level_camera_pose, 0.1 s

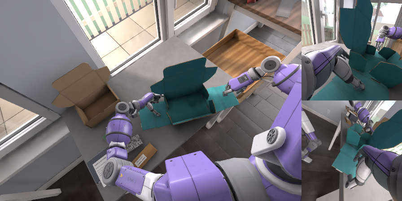R 328 780 394, -8 100 -2, -97 -9 -22, 31, tips 15 15 108, 16 79 108, 6 43 74, -10 40 66. L -48 769 353, 73 67 -11, -39 29 -87, 67, tips 24 11 123, 15 -99 125, 6 -44 74, -10 -40 66. Base. Camera 795, -13 89 44, 99 14 0
R582695348492600498403491478031t500500500i500500500m500500500r500500500 L488692338573567489461529413067t500500500i500500500m500500500r500500500 B500500500

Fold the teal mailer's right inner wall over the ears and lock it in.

R582695349492600498403491478032i500501500 L489694338574567491461531414052t479495499i502504501m500501500
